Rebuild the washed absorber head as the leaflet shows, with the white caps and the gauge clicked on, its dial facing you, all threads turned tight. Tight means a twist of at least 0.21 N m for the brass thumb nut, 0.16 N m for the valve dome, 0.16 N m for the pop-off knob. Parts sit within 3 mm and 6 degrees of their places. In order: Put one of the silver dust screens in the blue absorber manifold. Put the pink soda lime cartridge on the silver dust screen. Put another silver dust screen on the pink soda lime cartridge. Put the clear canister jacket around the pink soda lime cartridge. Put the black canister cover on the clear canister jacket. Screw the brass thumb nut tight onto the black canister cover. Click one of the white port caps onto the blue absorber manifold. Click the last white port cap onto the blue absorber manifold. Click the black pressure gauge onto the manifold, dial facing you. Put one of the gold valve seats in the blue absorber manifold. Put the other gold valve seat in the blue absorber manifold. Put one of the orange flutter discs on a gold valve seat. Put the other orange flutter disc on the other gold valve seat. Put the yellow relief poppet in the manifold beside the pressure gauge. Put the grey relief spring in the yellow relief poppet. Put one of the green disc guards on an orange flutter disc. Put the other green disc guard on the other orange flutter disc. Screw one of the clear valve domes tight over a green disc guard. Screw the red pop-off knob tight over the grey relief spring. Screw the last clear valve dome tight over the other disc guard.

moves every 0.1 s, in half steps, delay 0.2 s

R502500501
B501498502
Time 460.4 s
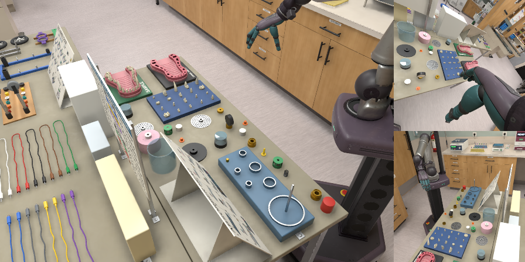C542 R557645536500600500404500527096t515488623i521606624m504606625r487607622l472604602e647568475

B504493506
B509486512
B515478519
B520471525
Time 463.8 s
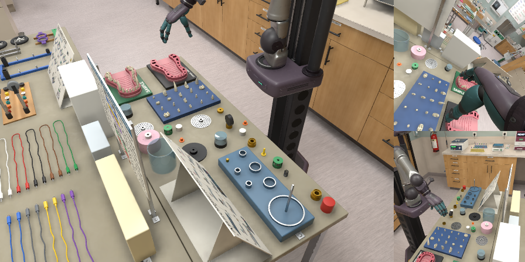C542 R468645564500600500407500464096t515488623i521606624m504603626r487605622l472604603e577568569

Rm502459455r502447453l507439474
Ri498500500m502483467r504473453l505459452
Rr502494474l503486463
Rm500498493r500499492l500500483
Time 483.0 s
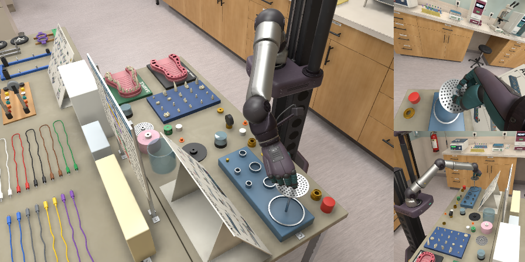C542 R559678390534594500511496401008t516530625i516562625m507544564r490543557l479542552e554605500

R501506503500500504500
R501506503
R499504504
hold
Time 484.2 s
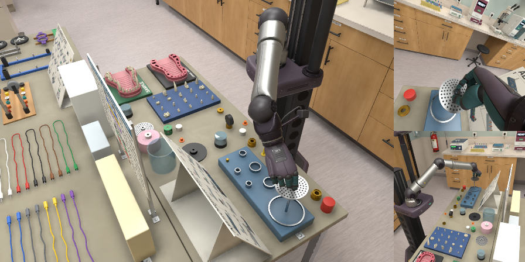C542 R559679390529596500512497401008t516530625i516562625m507544564r490543557l479542552e555605500

R500500506t502507498i501493498
R498500506t502509497i501491497m500500499
R496500505t501510497i501490497r500500499
R497498503t501508498i501491498m500501499l500500499
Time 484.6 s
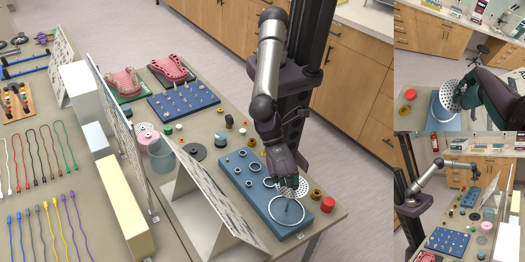C542 R559679391529596500512496401007t516531624i516562625m507544564r490543557l479542552e555604500

R499498502t500505499i501494499
R502498501m500500501l500500501
R504502501r500500501e509504493
R504504501
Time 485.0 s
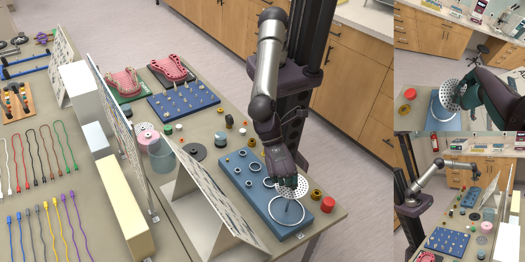C542 R558679391529596500512497401008t517531624i515562626m507545564r490543556l478542551e555604500

hold
Rt501507498i501493498
Rt501509498i501491497r500500499l500500499
Rt500510497i501490497m500500499
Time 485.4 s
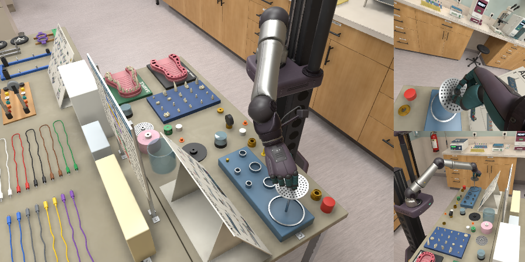C542 R559679391529596500512496401008t516531624i516562626m507544564r490543558l478542552e556604500

Rt501512497i502489497
Rt501513496i502488496
R501500503t501514496i502487496r500501499
R503496503
R503490503m500501499
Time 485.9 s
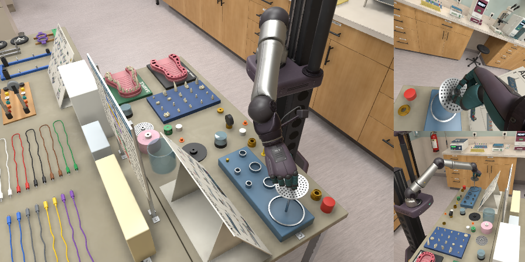C542 R558680391529596500512496401007t517531624i516561625m507544563r490543557l478542552e556605500

R503486503
R501484503t500509497i501491497l500500499
Rt500505499i501495499l501500500
Rm500499501r500499501
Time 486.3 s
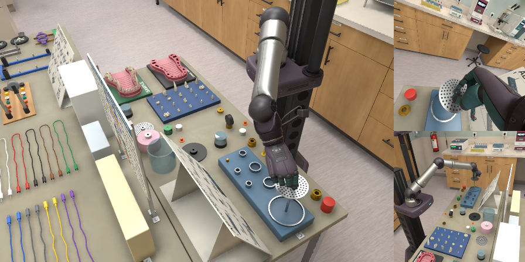C542 R559679391529596500512497401007t517531624i515561625m507545563r490543556l478542551e556604500

Ri501494498m500499502l501500501
hold
hold
R503498503498500510500
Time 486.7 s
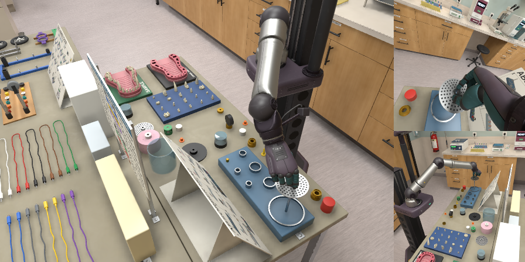C542 R559678390529596500512497401008t516530624i516562625m507544564r490542557l479542552e556604500

R506500502500500517500
R506502502500498517500
R504506501
R501508503500500506500
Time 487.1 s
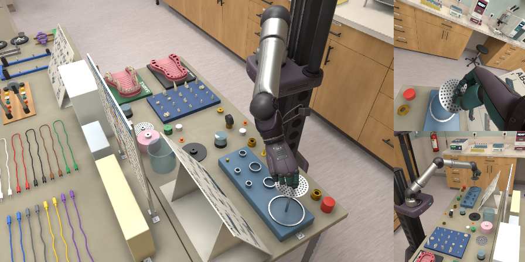C542 R559678390523597500512497401008t516530624i516562625m507544564r490542557l479542552e559603500

R500508504
R500504504
R498500506500500500500
R497500501
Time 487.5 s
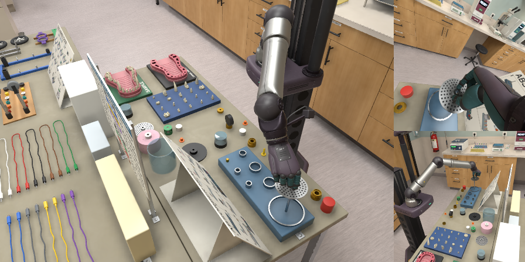C542 R559679390520598500512497401008t516530624i516562625m507544564r490542557l479542552e560603500

R500500500
R503498499
R506498500
R508498501
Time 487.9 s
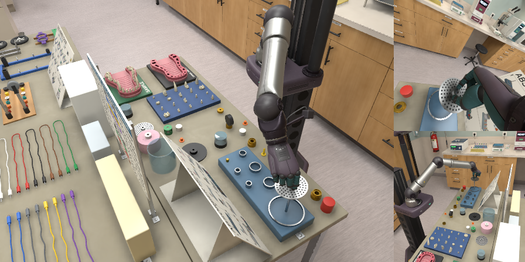C542 R558679390520598500512497401008t516530624i516561625m507544564r490542557l479542552e559603500

R507498505
R506500507
R503500510
R499500508
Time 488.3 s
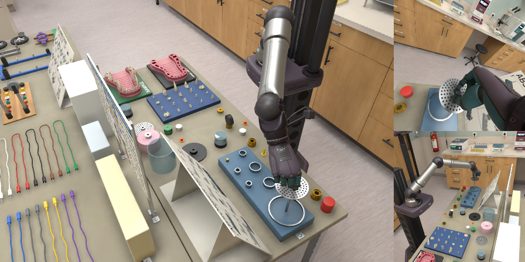C542 R559679390520598500512497401008t516530624i516562625m507544564r490542557l479542552e560603500

R495500507t501508498i501493498
Rt501509498i501492498
R496498500t501506499i501495499
R500498500
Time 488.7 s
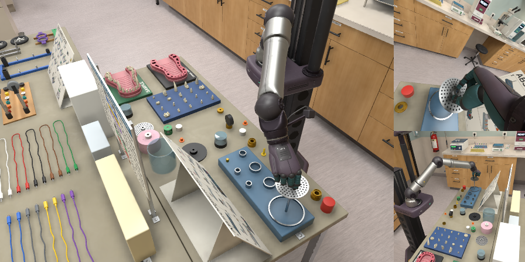C542 R559679391520598500512498401007t516531624i515562625m507544564r490542557l479542552e559603500

R503498499t500505498
R504502501r499500501
R504504501
hold
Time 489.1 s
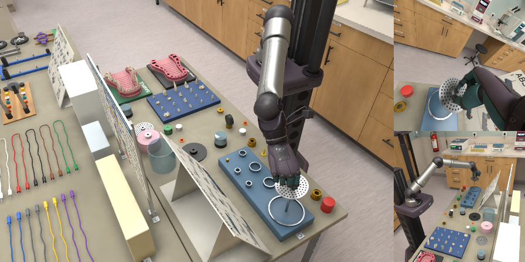C542 R559679391520598500512498401008t517531624i516562625m507544564r490542557l479542552e559603500

Rt500507499i500493498
R503504503t500509498i501491497r500500499
Rt500511497i501490497m500500499
Rt501512497i502489497r500501498l500500499
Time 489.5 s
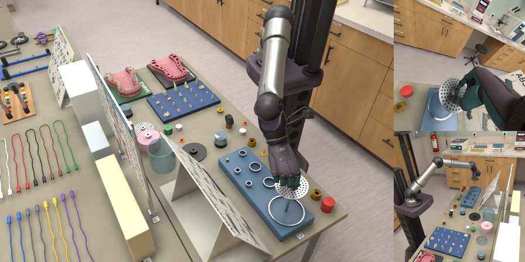C542 R559679390520598500512497401008t516530624i515562625m507544564r490542558l478542552e559603500

Rt501513496i502488496
R501502503t501514496i502487496
R501496503m499501499
R501492503
R503486503
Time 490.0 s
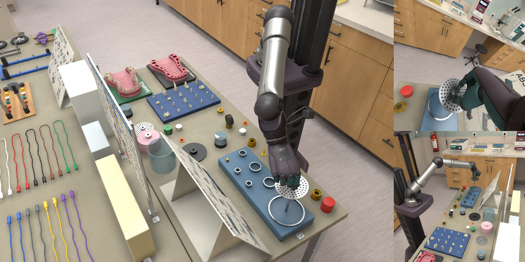C542 R559679390520598500512497401007t516531624i515561625m507545563r490543556l478542551e559603500

R503484503t501511497i502489497
Rt500507498i501493498
Rt500505499i501495499m500499501
Rr500499501l501500501
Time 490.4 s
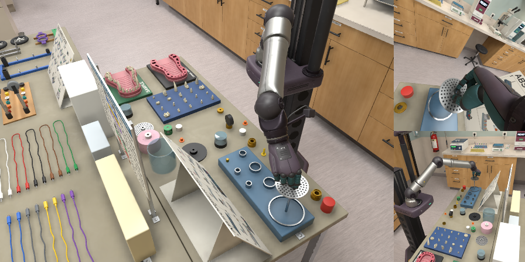C542 R559678390520598500512497401008t516531624i516562625m506545563r490543556l478542551e560602501

Rm500499502
Ri500494498
hold
R501500503497500507500
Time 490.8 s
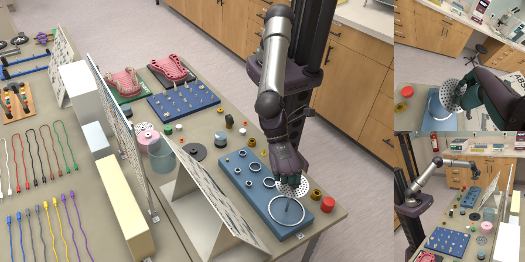C542 R559678390520598500512497401008t516530624i515562625m506544564r490542557l479542552e560602501

R503500503497500514500
R503502503
R503502503
R501506503
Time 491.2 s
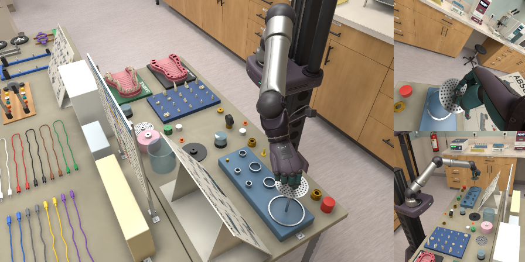C542 R559678390515599499513497401008t516530624i515562625m506544565r490542557l479542552e562601501

R501506503
R499504504
R496500505
R497500503
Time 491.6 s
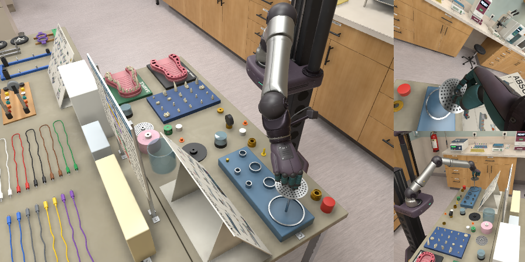C542 R559679390515599499513497401008t516530624i515562625m506544565r490542557l479542552e562602501

R500498500
R505498498
R507498498
R508498501
